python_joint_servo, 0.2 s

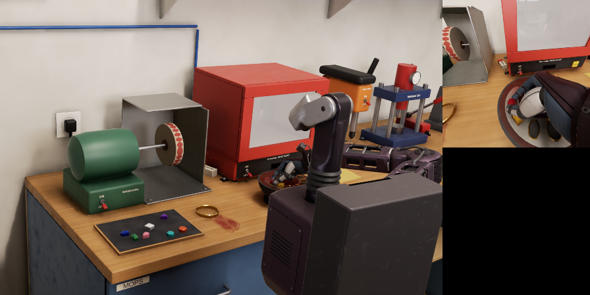R joints 117 74 -123 107 79 -29 76, 547 -266 88, 24 62 -74, 93 -36 0, 5, tips 14 26 105, 13 52 105, 6 37 57, -8 35 50, -18 34 46. Torso joints 583. Base. Camera -725 710 733, 81 -49 -33, -49 -87 8
arm.servo_j([2.045, 1.292, -2.147, 1.864, 1.374, -0.514, 1.330])
arm.gripper.move(0.005)
arm.move_thumb(0.014, 0.026, 0.105)
arm.move_index(0.013, 0.052, 0.105)
arm.move_middle(0.006, 0.037, 0.057)
arm.move_ring(-0.008, 0.035, 0.050)
arm.move_little(-0.018, 0.034, 0.046)
torso.move(0.583)
base.move(0.000, 0.000, 0.000)

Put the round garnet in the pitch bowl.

arm.servo_j([2.047, 1.294, -2.146, 1.868, 1.372, -0.518, 1.333])
arm.gripper.move(0.004)
arm.move_thumb(0.014, 0.027, 0.105)
arm.move_index(0.012, 0.052, 0.105)
arm.move_ring(-0.009, 0.035, 0.050)
arm.move_little(-0.017, 0.034, 0.045)
